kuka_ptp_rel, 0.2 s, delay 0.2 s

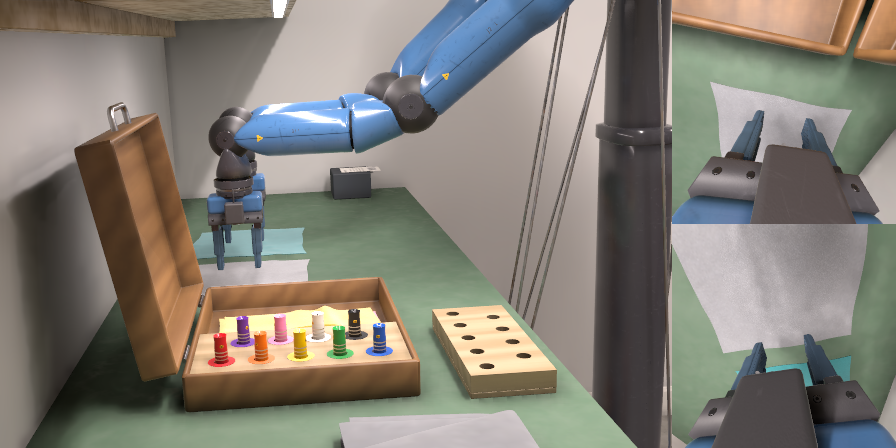R joints -11 41 49 0 -90 -78, 651 -104 67, 0 0 -100, 100 -2 0, 55. L joints -12 42 46 0 -88 100, 656 97 67, 0 0 -100, 100 -2 0, 56. Torso joints 737. Base. Camera 584 1529 449, -7 -97 -22, -100 8 -4

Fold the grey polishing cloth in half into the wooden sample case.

R: PTP_REL {A1 -0.03, A2 -0.08, A3 0.05, A4 -0.02, A5 0.07, A6 0.03}
L: PTP_REL {A1 0.00, A2 -0.30, A3 0.53, A4 0.00, A5 -0.18, A6 0.00}
